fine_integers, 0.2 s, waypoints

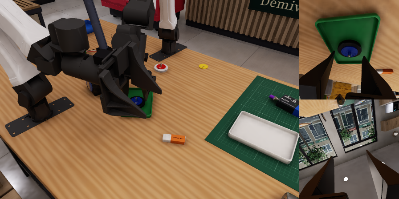R 410 -165 183, 94 35 -3, -34 94 8, 75. L 233 -50 36, 17 -33 -93, 91 41 2, 64. Camera 663 -411 482, -55 54 -64, 70 71 0
40966,-16520,18260,-2218,15959,3373,7468,23252,-5043,3570,15223,23465,-2664,6359

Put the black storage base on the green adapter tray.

40941,-16467,18247,-2236,15958,3390,7465,22246,-3204,11918,15258,23567,-2547,7500
